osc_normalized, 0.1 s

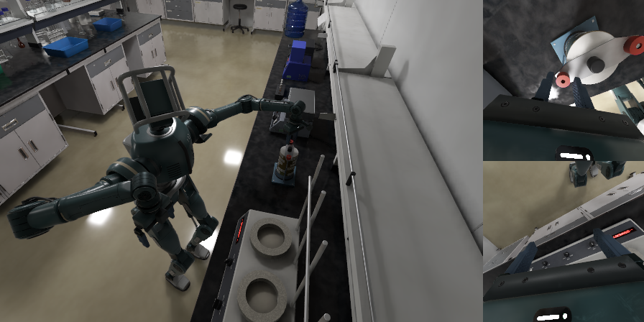R 274 -314 343, 0 0 -100, 0 100 0, 110. L 462 508 214, 1 1 -100, -44 -90 -1, 37. Base. Camera 690 -592 1070, -31 66 -69, 89 46 4

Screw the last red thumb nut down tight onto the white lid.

[0.000, 0.000, 0.000, 0.000, 0.000, 0.000, -1.00, 0.000, 0.000, 0.000, 0.002, -0.005, 0.013, 0.32, 0.000, 0.000, 0.000]
